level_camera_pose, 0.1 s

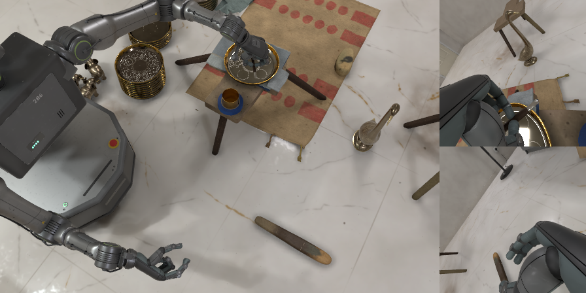R -136 1334 197, 81 26 52, 39 42 -82, 39, tips 18 27 148, 28 83 149, 7 84 149, -12 48 79, -26 47 71. L 140 1280 960, -8 99 11, -100 -8 0, 0, tips 23 -43 128, 22 -66 129, 8 -54 74, -12 -51 66, -26 -50 60. Camera 1732, 0 91 42, 100 0 0
R466833299581526552539542418039t500500500i500500500m500500500r500500500l500500500 L535820490492599511400492500000t500500500i500500500m500500500r500500500l500500500

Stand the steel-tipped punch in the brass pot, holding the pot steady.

R466833299581526552539542418036t500501500i500498500m500498500 L532814479493599513402491520000t500488493i502512493
